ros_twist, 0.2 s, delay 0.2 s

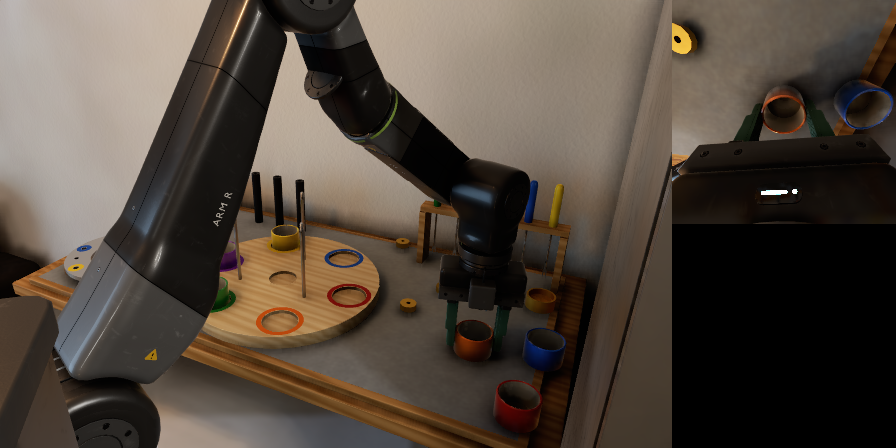R 227 -483 36, 0 0 -100, -43 -90 0, 54. Base. Camera -337 -146 511, 88 -21 -42, -23 -97 -1

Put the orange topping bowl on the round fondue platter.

twist: {linear: {x: 0.002, y: 0.003, z: 0.052}, angular: {x: 0.00, y: 0.00, z: 0.00}}
gripper: {position: 0.048}
cmd_vel: {linear: {x: 0.000, y: 0.000}, angular: {z: 0.00}}
